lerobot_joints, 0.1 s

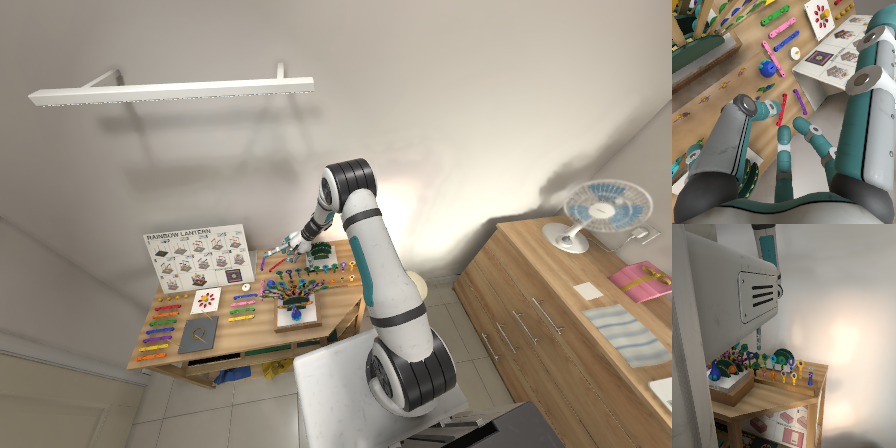R joints -2 54 97 67 43 -49, 624 179 205, 9 63 -77, 99 -11 3, 23, tips 0 -19 146, 109 -36 132, 12 16 147, -11 15 146, -113 -37 129. Torso joints 873. Base. Camera 18 162 1037, 63 -22 -74, -32 -95 0
{"j1.pos": -2.1, "j2.pos": 54.1, "j3.pos": 96.8, "j4.pos": 66.7, "j5.pos": 43.0, "j6.pos": -48.6, "grip.pos": 14, "thumb_x.pos": 0.0, "thumb_y.pos": -19.5, "thumb_z.pos": 146.4, "index_x.pos": 109.4, "index_y.pos": -35.8, "index_z.pos": 132.3, "middle_x.pos": 11.6, "middle_y.pos": 15.8, "middle_z.pos": 146.5, "ring_x.pos": -11.0, "ring_y.pos": 15.4, "ring_z.pos": 146.4, "little_x.pos": -113.0, "little_y.pos": -37.0, "little_z.pos": 128.9, "t1.pos": 872.5, "forward.pos": 0.0, "left.pos": 0.0, "turn_left.pos": 0.0}

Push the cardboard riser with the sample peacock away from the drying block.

{"j1.pos": -2.5, "j2.pos": 55.2, "j3.pos": 97.0, "j4.pos": 70.3, "j5.pos": 46.9, "j6.pos": -51.2, "grip.pos": 14, "thumb_x.pos": 0.0, "thumb_y.pos": -20.0, "thumb_z.pos": 146.2, "index_x.pos": 113.2, "index_y.pos": -36.9, "index_z.pos": 128.5, "middle_x.pos": 11.1, "middle_y.pos": 15.5, "middle_z.pos": 146.6, "ring_x.pos": -11.2, "ring_y.pos": 16.0, "ring_z.pos": 146.5, "little_x.pos": -112.6, "little_y.pos": -36.9, "little_z.pos": 129.9, "t1.pos": 872.5, "forward.pos": 0.1, "left.pos": -0.1, "turn_left.pos": 0.0}
